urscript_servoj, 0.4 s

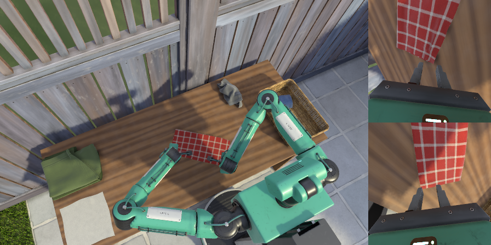R joints 97 -2 -115 121 73 -85 68, 371 33 882, 32 -20 -93, 78 -50 37, 33. L joints 95 62 -116 121 63 -51 -52, 545 270 883, 37 -17 -91, -78 48 -40, 32. Torso joints 638. Base. Camera 75 438 2326, 39 -19 -90, -43 -90 1
servoj([1.6845, -0.0331, -2.0071, 2.1139, 1.2722, -1.4891, 1.1888]) # right
rq_move(180) # right
servoj([1.6526, 1.0771, -2.0295, 2.1041, 1.0933, -0.8938, -0.9121]) # left
rq_move(181) # left
set_torso([0.638])
set_base([0.000, 0.000, 0.0000])

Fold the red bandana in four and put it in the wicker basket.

servoj([1.7258, 0.0626, -2.0092, 2.0802, 1.2646, -1.3419, 0.8104]) # right
rq_move(170) # right
servoj([1.6592, 1.0192, -2.0062, 2.1386, 1.1031, -0.9947, -0.5812]) # left
rq_move(174) # left
set_torso([0.636])
